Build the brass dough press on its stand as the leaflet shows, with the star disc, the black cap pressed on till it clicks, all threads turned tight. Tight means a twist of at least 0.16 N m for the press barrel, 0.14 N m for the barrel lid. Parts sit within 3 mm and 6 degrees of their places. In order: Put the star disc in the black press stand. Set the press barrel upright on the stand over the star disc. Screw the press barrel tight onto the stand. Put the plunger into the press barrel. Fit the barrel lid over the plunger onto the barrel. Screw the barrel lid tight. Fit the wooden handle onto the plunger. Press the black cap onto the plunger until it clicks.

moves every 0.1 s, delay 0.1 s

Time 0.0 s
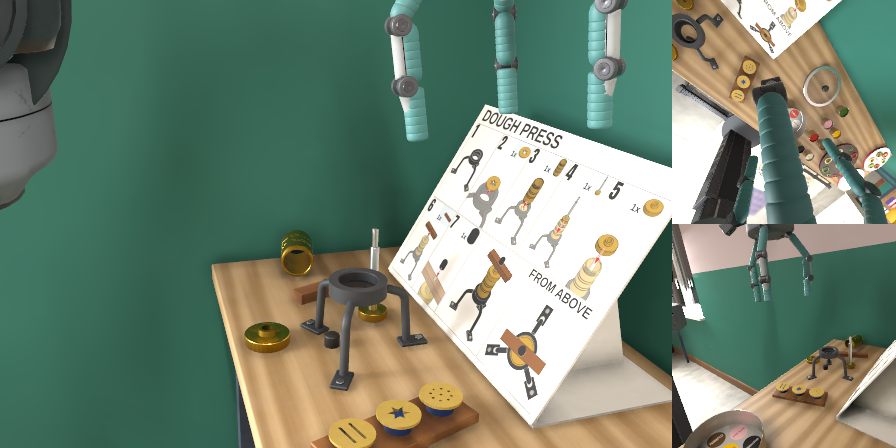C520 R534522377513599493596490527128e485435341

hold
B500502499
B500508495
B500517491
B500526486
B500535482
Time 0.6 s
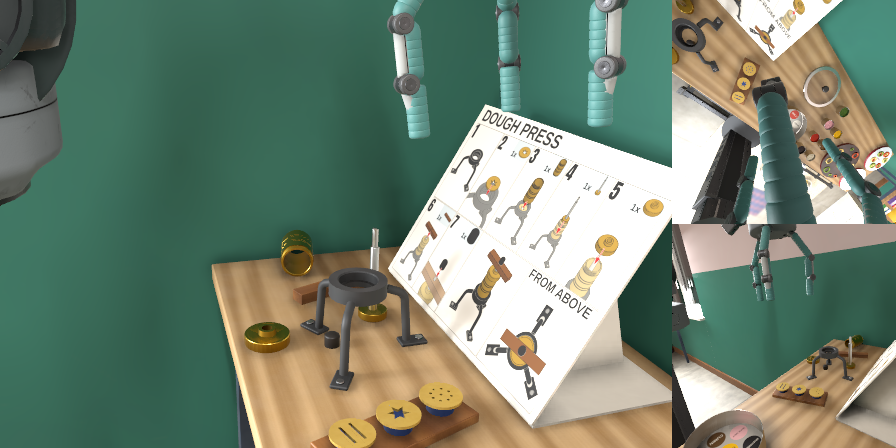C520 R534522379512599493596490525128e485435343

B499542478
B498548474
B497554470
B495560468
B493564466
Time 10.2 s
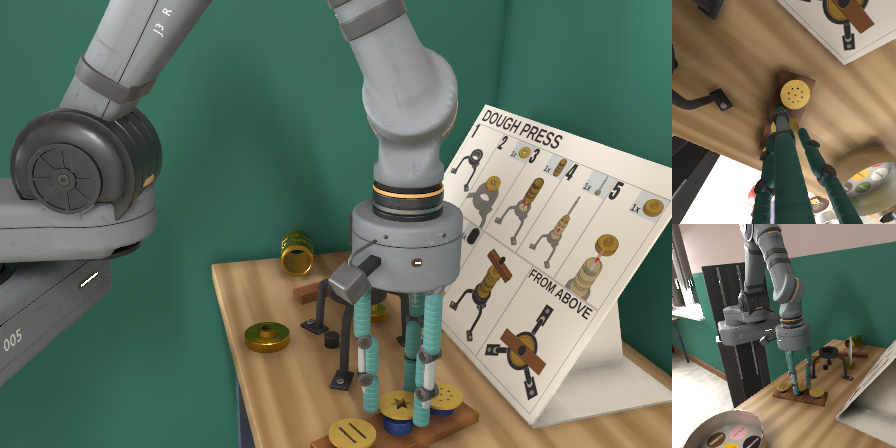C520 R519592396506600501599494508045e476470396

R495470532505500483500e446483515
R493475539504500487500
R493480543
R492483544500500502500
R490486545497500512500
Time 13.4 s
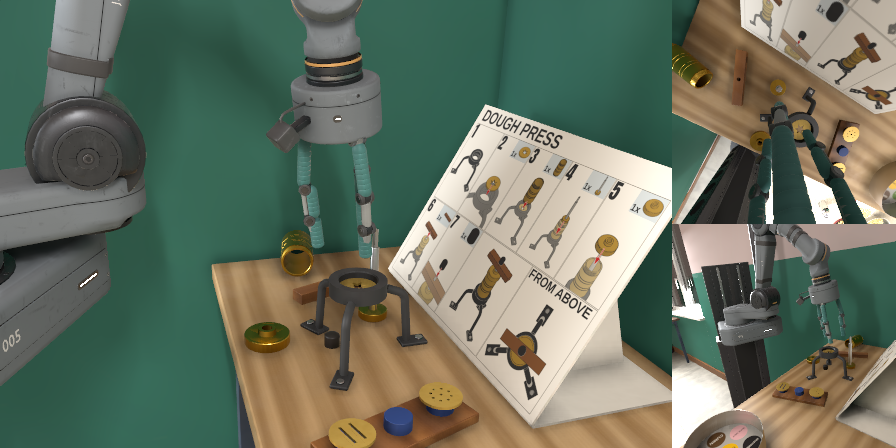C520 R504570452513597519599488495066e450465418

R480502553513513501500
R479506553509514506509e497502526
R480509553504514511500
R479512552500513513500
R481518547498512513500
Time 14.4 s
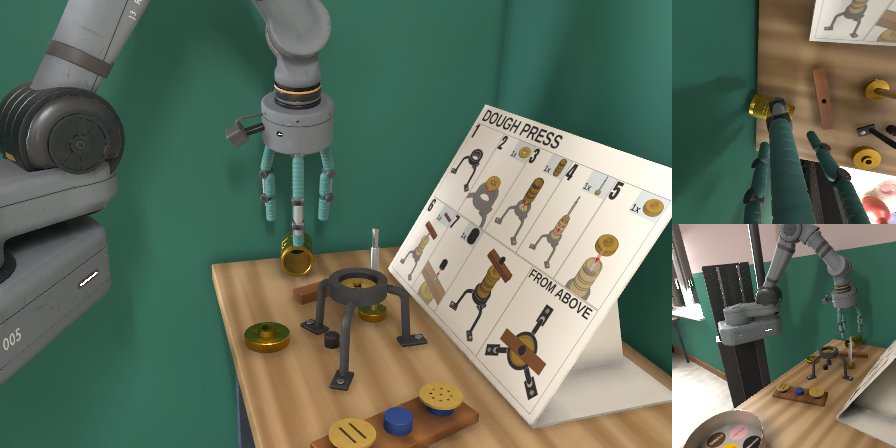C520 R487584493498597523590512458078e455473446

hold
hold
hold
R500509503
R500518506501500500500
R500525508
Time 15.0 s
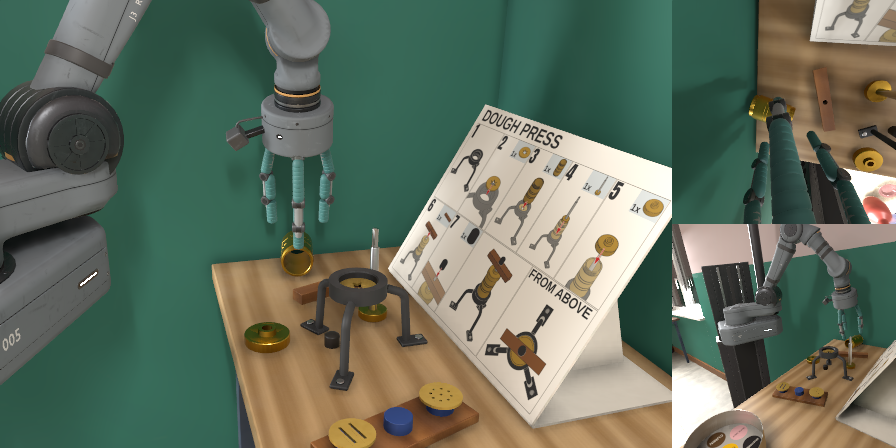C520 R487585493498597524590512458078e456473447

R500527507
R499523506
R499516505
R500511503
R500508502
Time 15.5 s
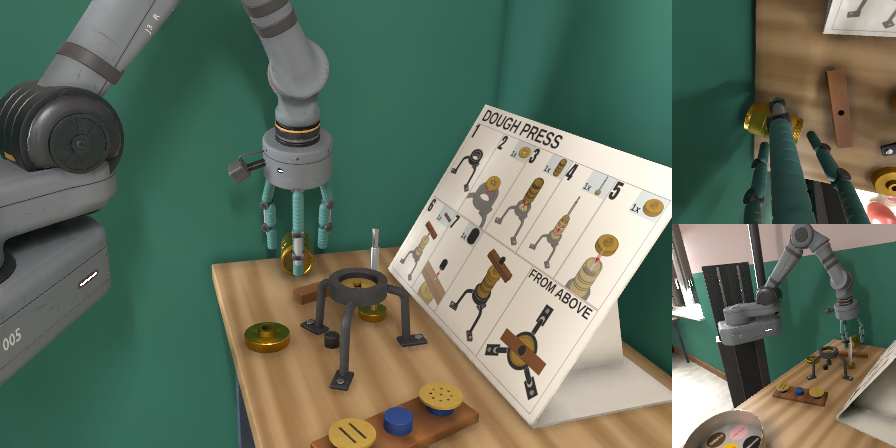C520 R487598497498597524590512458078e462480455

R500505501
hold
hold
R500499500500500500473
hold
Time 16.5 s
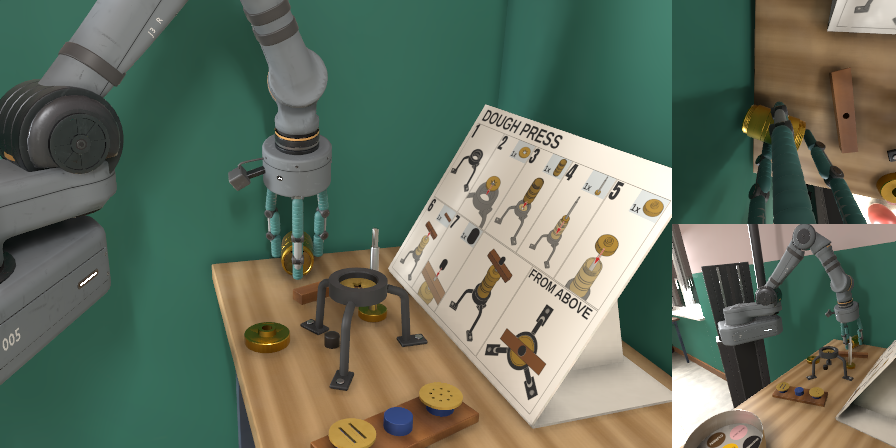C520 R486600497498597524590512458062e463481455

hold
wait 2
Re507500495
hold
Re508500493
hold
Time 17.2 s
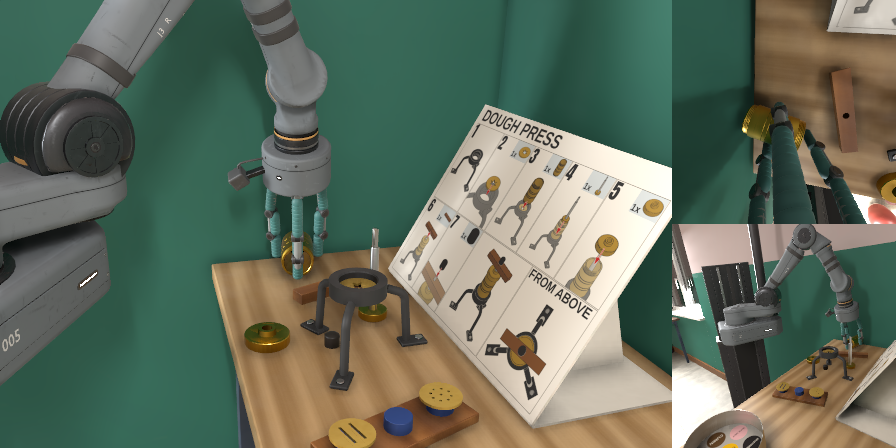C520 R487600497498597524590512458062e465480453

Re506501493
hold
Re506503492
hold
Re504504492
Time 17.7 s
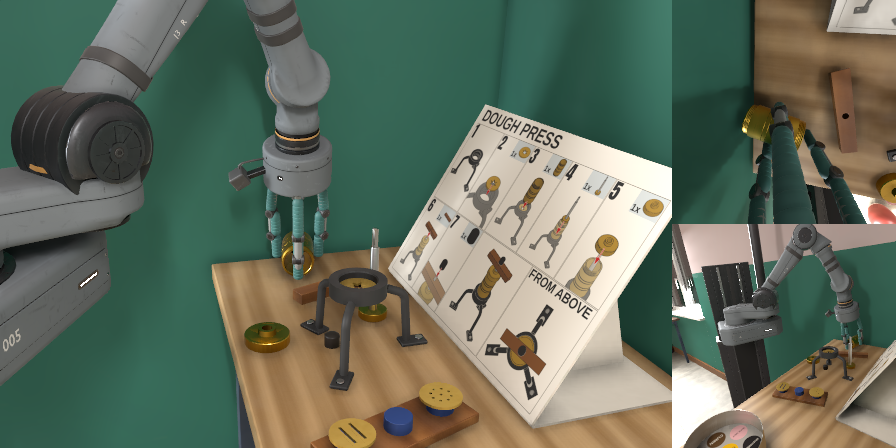C520 R486600497499597524590512458061e468481450

hold
Re503505491
hold
Re502507489
R501500501
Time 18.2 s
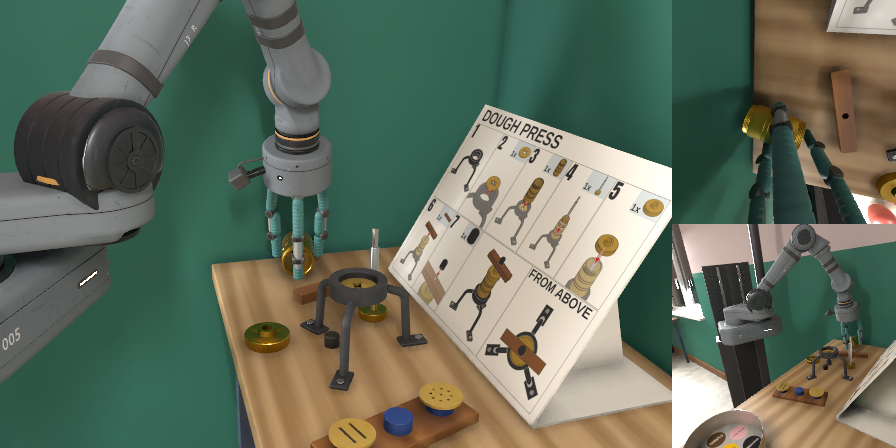C520 R486600497498597524590512458061e469483447

Re502508490
Re501507488
Re500508489
Re500508489
Re500510490
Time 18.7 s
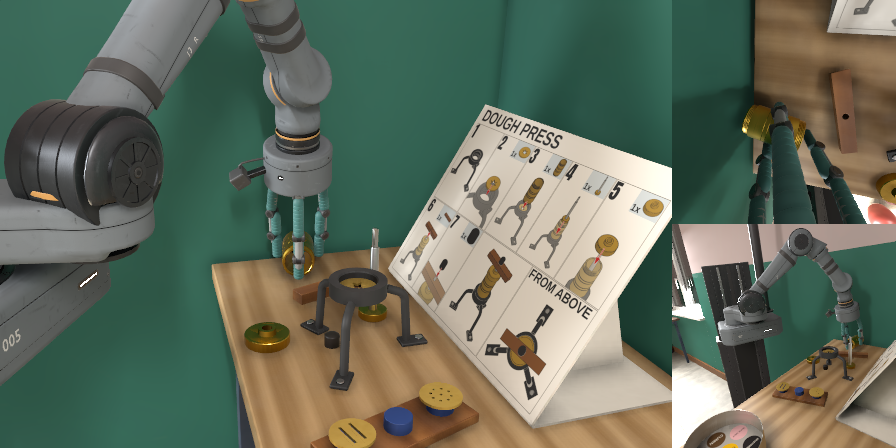C520 R487600497498597524590512458061e470488440

Re499510489
R500501500e498511488
Re498510490
Re498511491
R500494498
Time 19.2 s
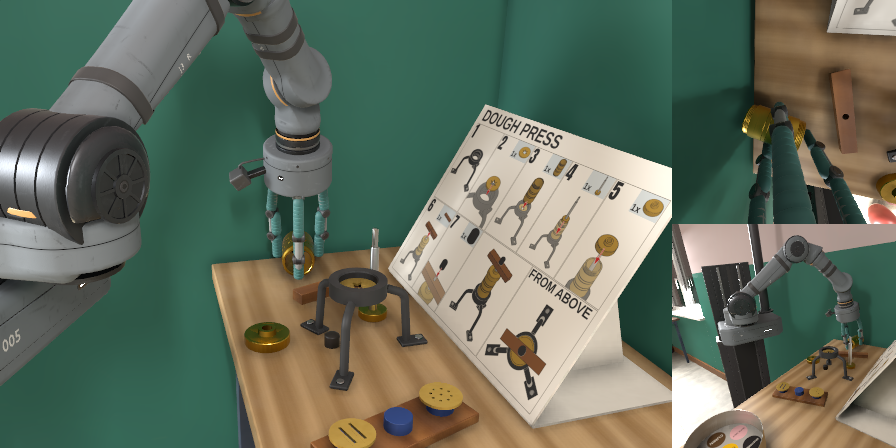C520 R487600497498597524590512458061e469494435

R501483494498498500500e498496491
R502470488493493499500
R504460478485487498500
R507460471479483496500
R510466467476481494500
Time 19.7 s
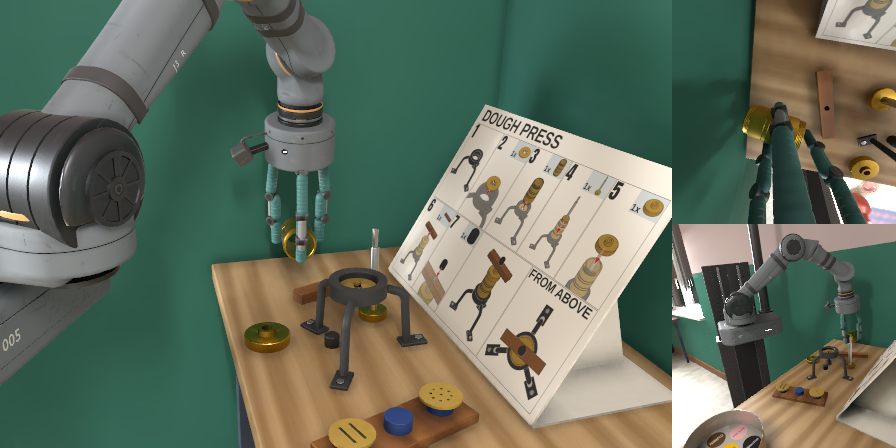C520 R487589491498599513594506467061e468489434

R511472465476481492500
R511475465476480490500
R511476466477480489500
R511477467478480487500
R512478468479480486500
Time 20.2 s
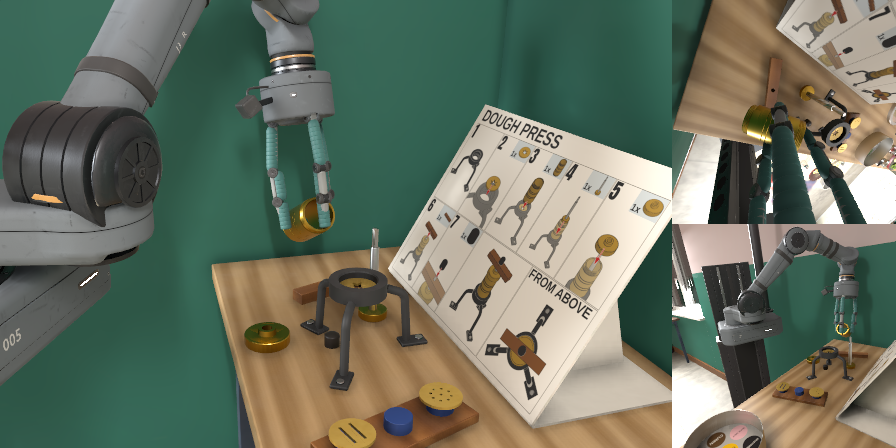C520 R494574474517595473599484503061e463484441

R511478468480481484500
R511477469481481483500
R511477470482481483500
R512477470484481482500
R512477469486482481500
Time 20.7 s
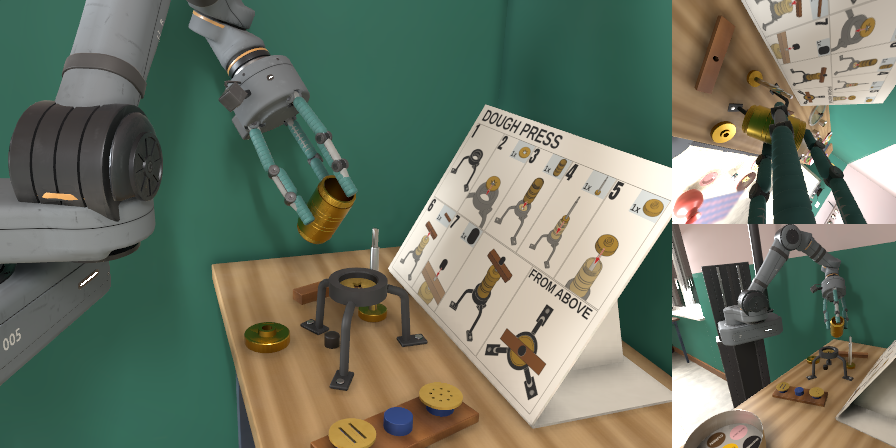C520 R500563457556571457581464546061e453479439

R512479467487483481500
R512484466489484481500
R511496471491485483500
R507512479493487485500e487521508
R504521488495491489500e489530517
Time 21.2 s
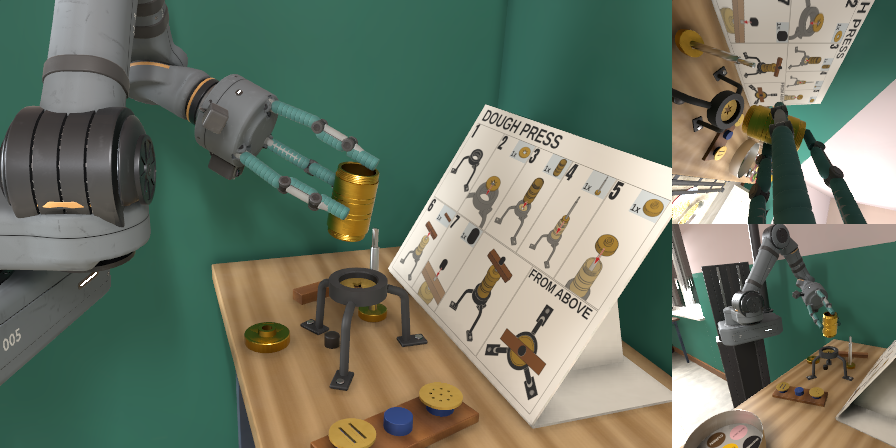C520 R508555440590534471543452576061e443481434

R501523494497495493500
R500517497499497497500
R500508499
hold
hold
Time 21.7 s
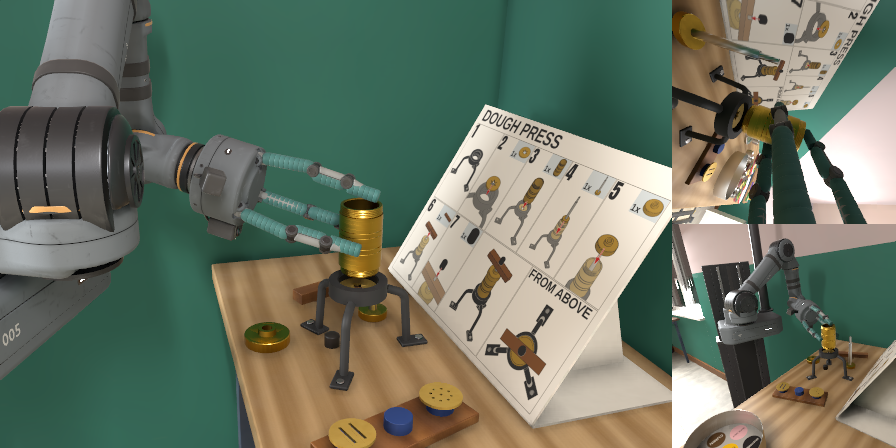C520 R509564438595524478532451581061e440489439

hold
R499499500
hold
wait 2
R500500500
R499502500499500499500
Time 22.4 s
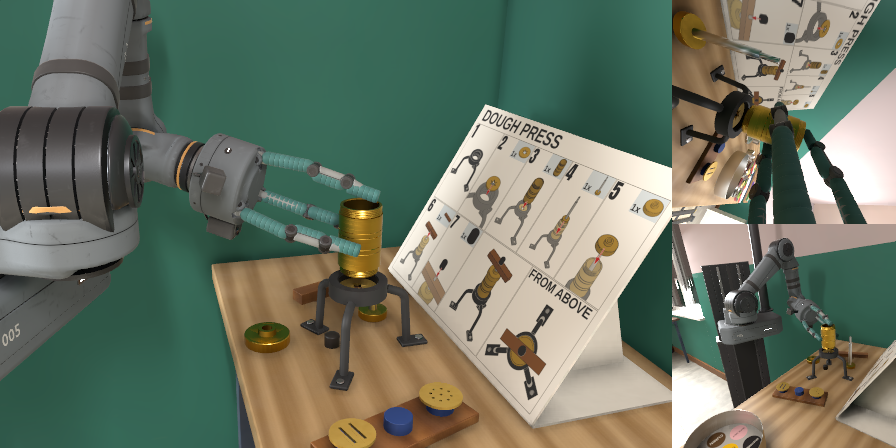C520 R509564438594524478532451581061e440489439

R499504500
R499505500499500499500
R499505500
R499504500
R499504501
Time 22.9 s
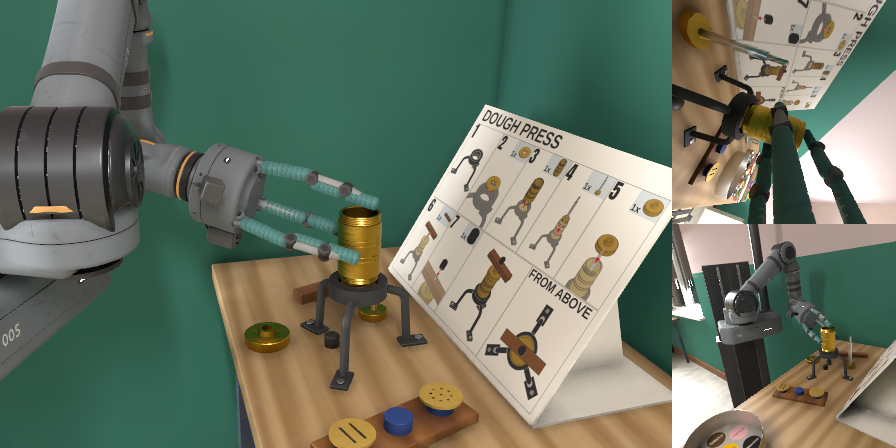C520 R508567438595523477531452582061e440493442

R500504500
R500504500
R500499500
hold
hold
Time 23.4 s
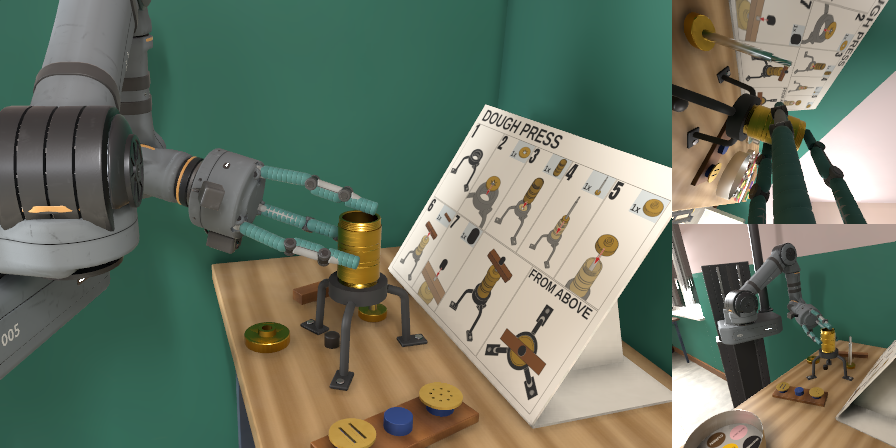C520 R508568437595523477531451582062e440494443

hold
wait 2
R500500500500500500518
hold
R500500501
hold
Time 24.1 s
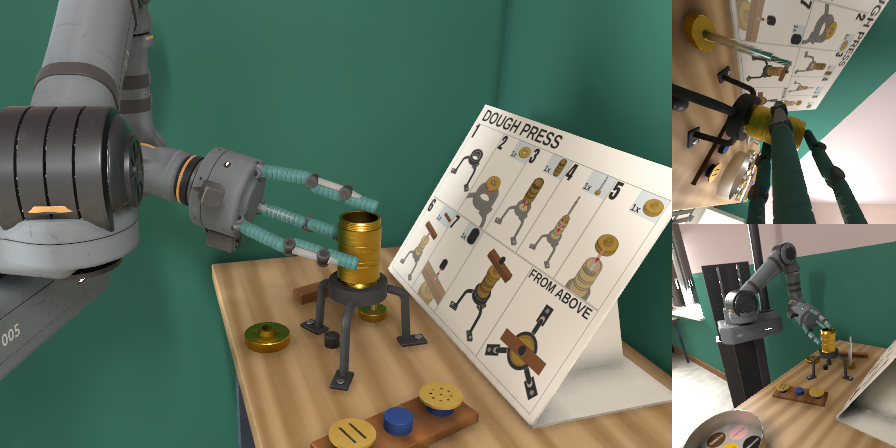C520 R508568437595523477531451581068e440493442

hold
hold
hold
R500500499501500506500
R501500499503500515500
R502500499506501522500
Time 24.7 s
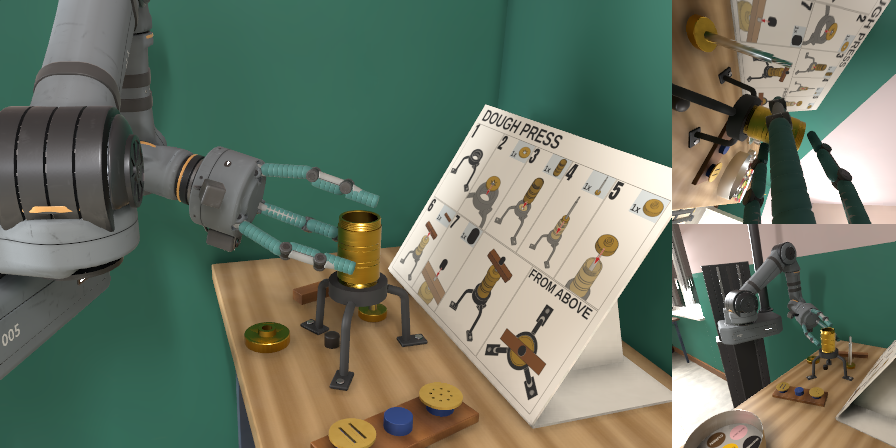C520 R508568438593529477534453581080e442487437

R502501498507501526500
R501501499507500528500
R501500499508500528497
R501499500508500528500
R501499501508500528500
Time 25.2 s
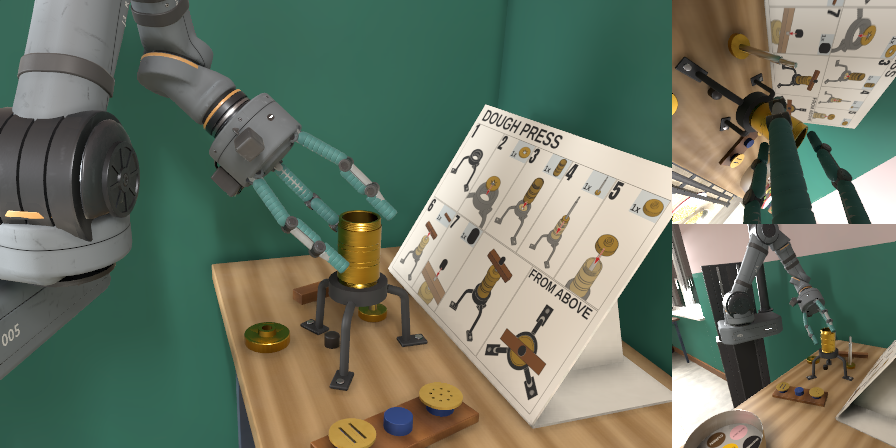C520 R509568437567572483556466576077e453469410

R500498502507500528500
R500498501507500527500
R500498501508500527500
R500498500508500527500
R499498501507500524500
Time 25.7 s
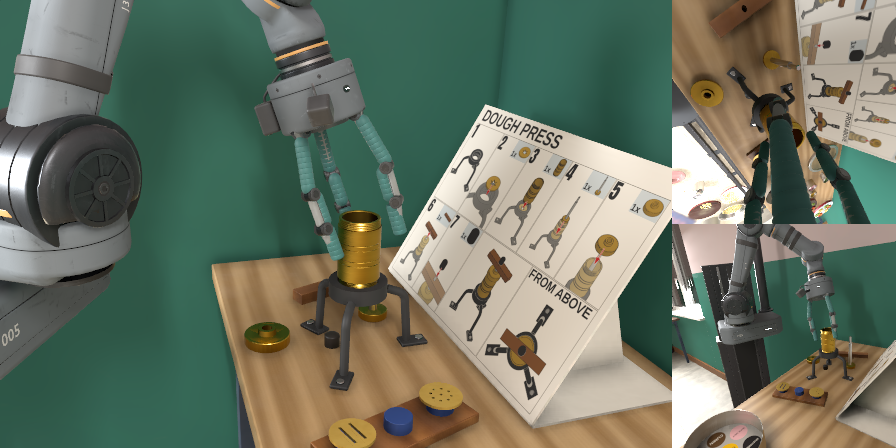C520 R509567437523597494568489572077e463468400

R499499501505499518500
R499500501503499510500
hold
R499500500500500501500
hold
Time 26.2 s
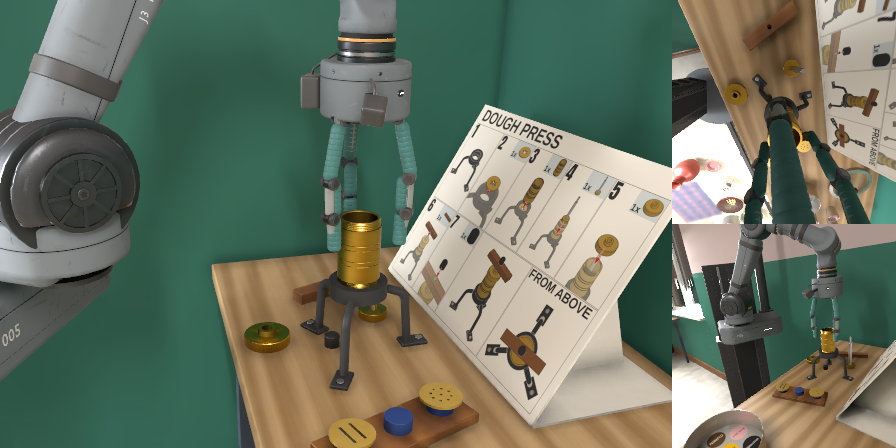C520 R509566438500600500569500572077e469470401

hold
hold
hold
R499500499500500499493
R499500499500500499486
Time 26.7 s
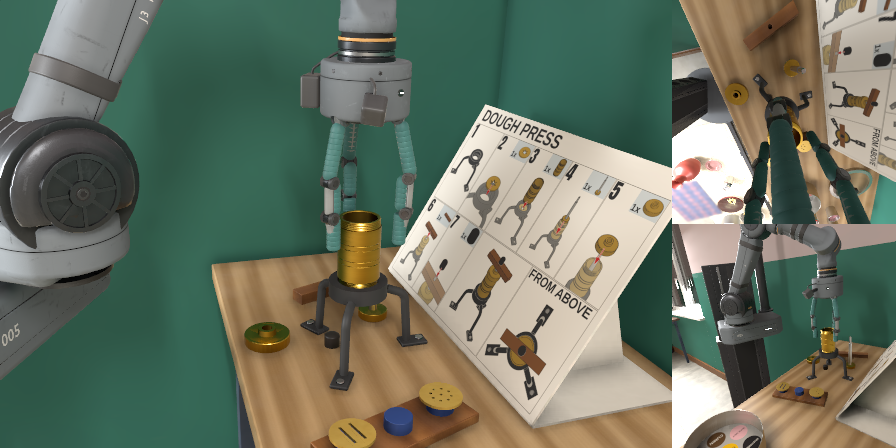C520 R509566438500600500569500572077e469470401

hold
R500501500501498500500
R500501500501487500500
R499500499500474500500
R499500499500463500500
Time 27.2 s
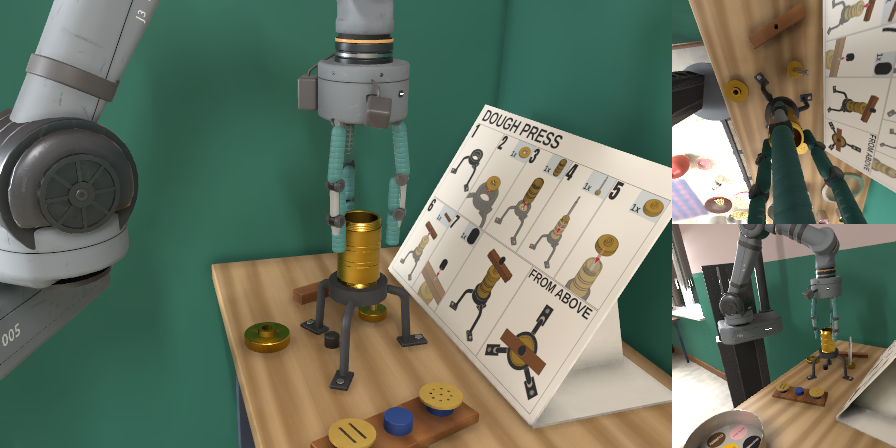C520 R509566437501600500554499584063e468470400

R500500500500457500500
R500500500500460500500
R500500500499469500500
R500500500500483500500
R501500501500494500500
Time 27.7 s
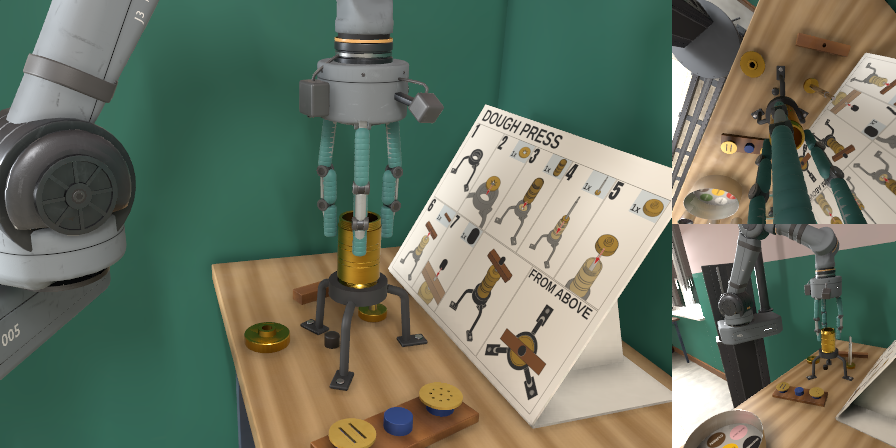C520 R509566437500600500497500600063e469470400

hold
R500500500500500500482
hold
hold
hold
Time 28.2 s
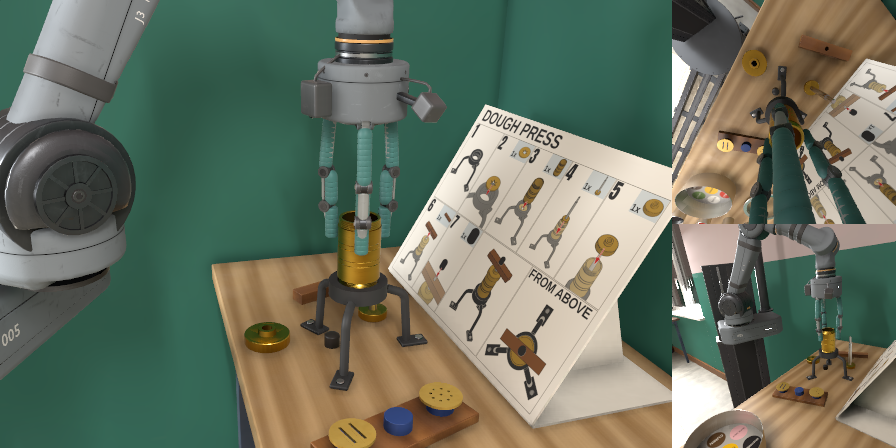C520 R509566437500600500495500600054e469470400

hold
hold
R500500500500500500492
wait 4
R500500500500514500500
R500500500500530500500
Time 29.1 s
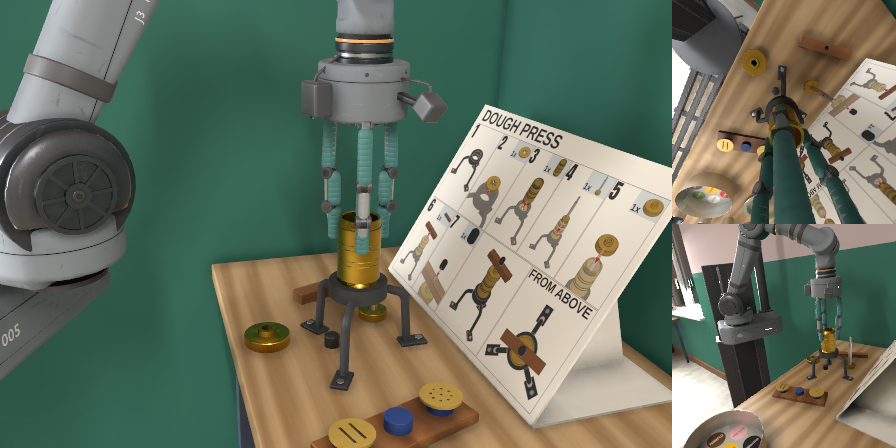C520 R509566437500600500497500600051e469470400

R500500500500542500500
R500500500500549500500
R500500500500551500500
R500500500500552500500
R500500500500553500500
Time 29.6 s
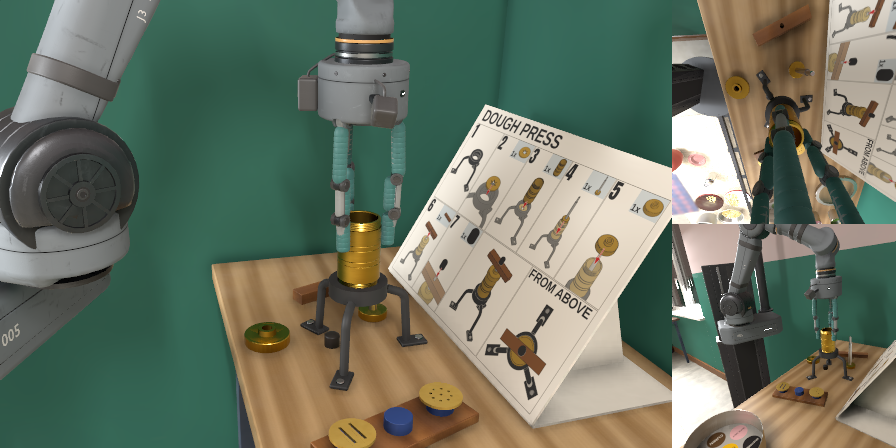C520 R509567437500600500572500569051e469469401

R500500500500553500500
R500500500500552500500
R500500500500552500500e500501498
R500500500500553500500
R500500500501553500500
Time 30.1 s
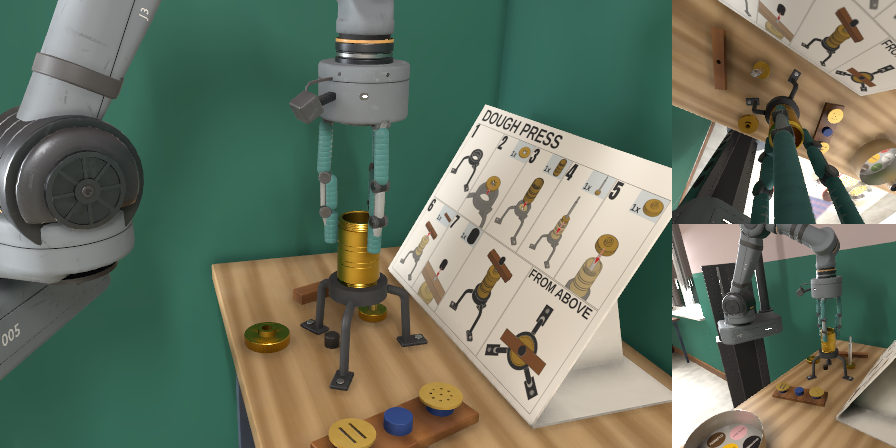C520 R509567437500600500599500488051e469469401

R500500500501552500500
R500500500500553500500
R500500500500553500500
R500500500500552500500
R500500500500552500500
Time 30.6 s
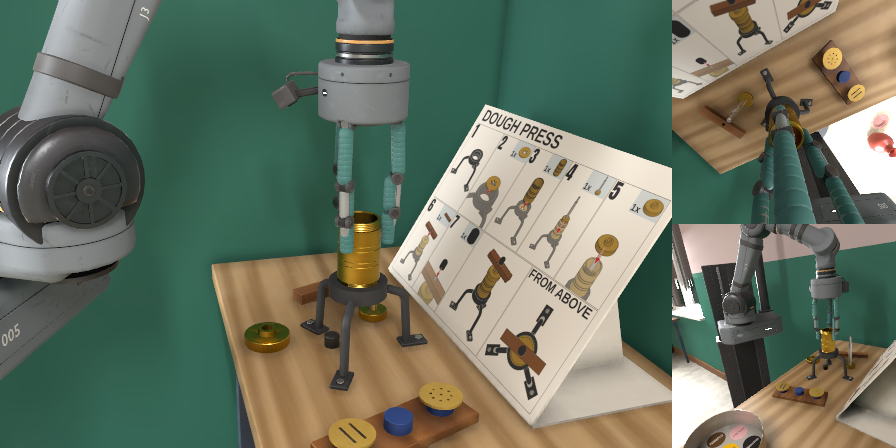C520 R509567437500600500537500407051e468469402

R500500500500553500500
R500500500500553500500
R500500500500553500500
R500500500500553500500
R500500500500552500500
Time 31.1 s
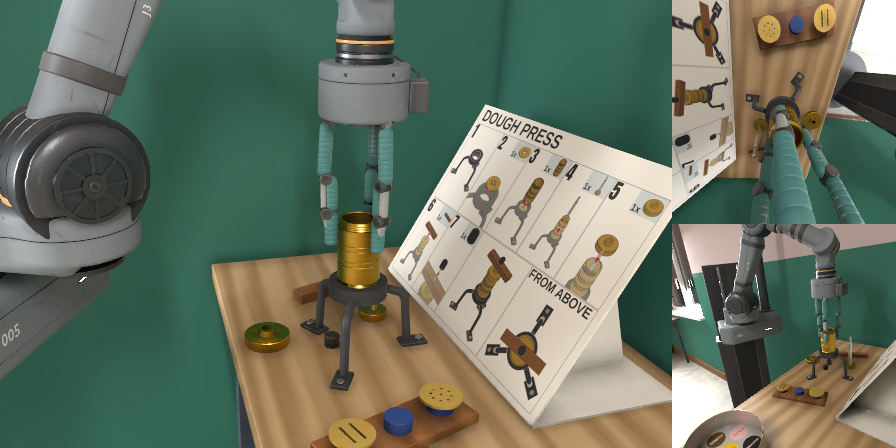C520 R509567437500600500443500418051e468468403

R500500500500552500500
R500500500500553500500
R499500500500553500500
R499500500500552500500
R499500500500552500500e499500500
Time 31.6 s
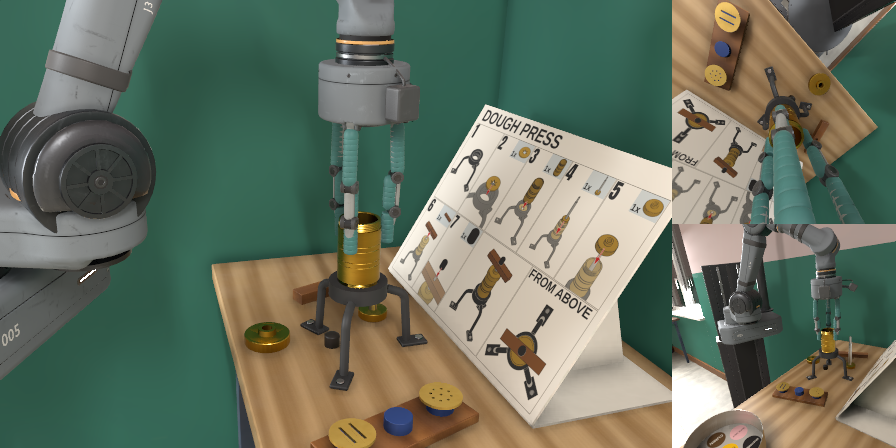C520 R509567437500600500400500501051e467467404

R499500500500553500500
R499500500500553500500
R499500500500550500500
R499499500500537500500
R500499500500523500500
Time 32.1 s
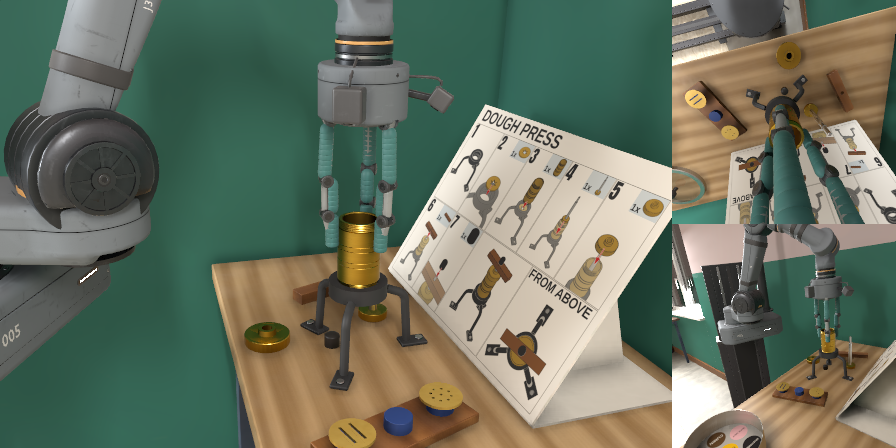C520 R509567437501600500441500581051e466467405

R500499500500516500500e498498507
R500499501500514500511e493496516
R499499501500510500500e492497516
hold
R500500499
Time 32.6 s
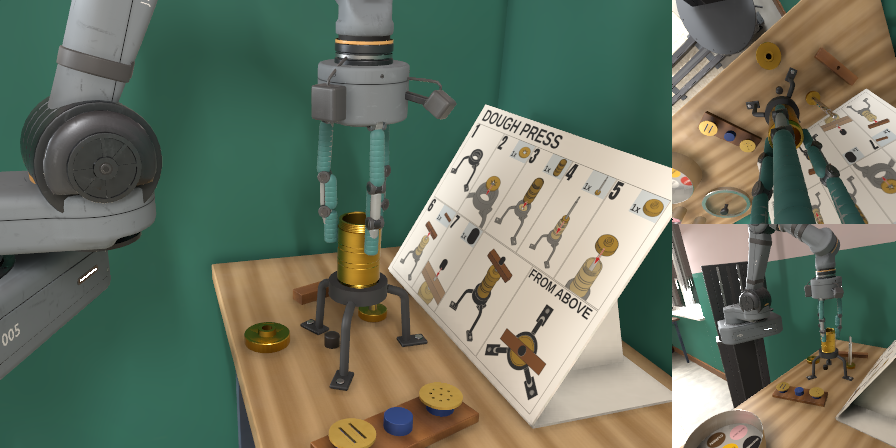C520 R509567438500600500464500593059e463465410

hold
R500500500500491500500
R500500501500477500500
R500500500500464500500
R500500499500454500500
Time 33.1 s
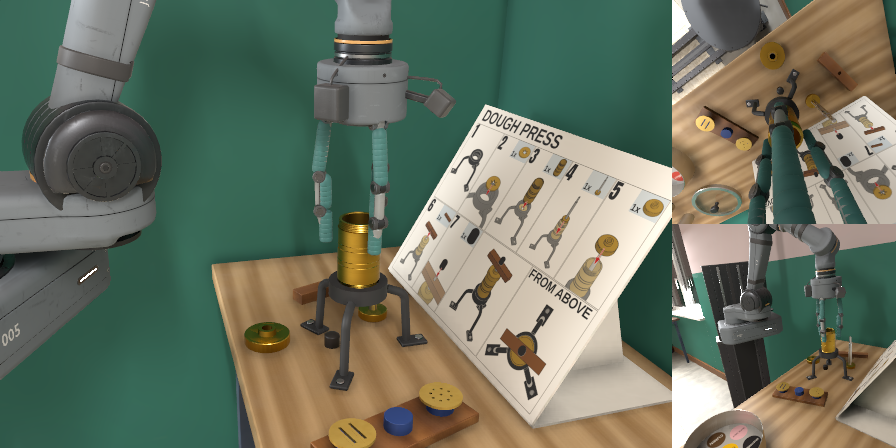C520 R509567437500600500444500583062e464466410

R500500499500449500500
R500500500500447500500
R500500500500447500500
R500500500500447500500
R501500500500447500500
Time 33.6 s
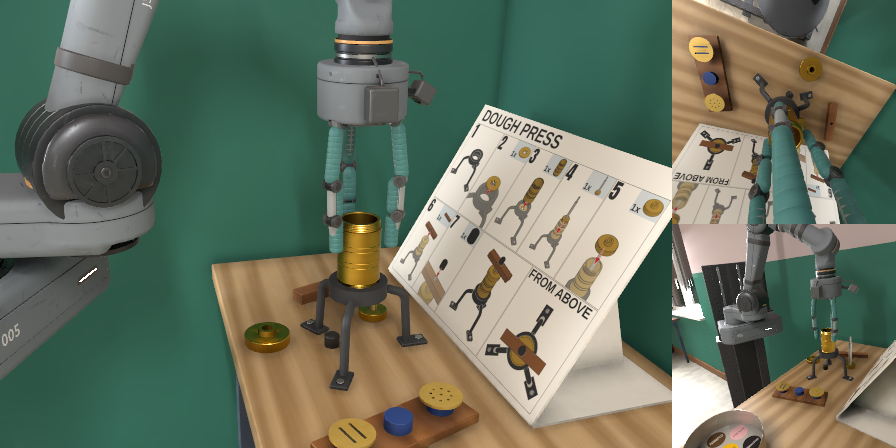C520 R509567437500600500400500503062e465466407

R501500500500448500500
R500500500500448500500
R500500500500447500500
R500500500500447500500
R500500500500447500500
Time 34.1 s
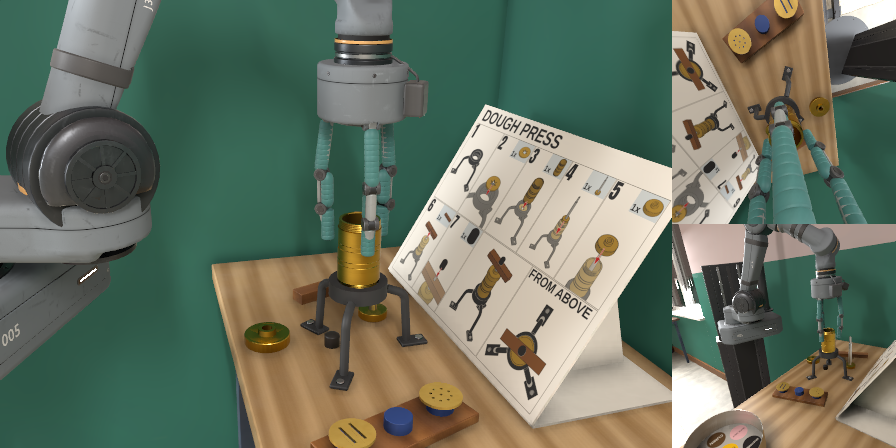C520 R509567437501600500442500418062e466467405

R500500500500448500500
R500500500500448501500
R500500500500447501500
R500500500500447500500
R500500500500447500500
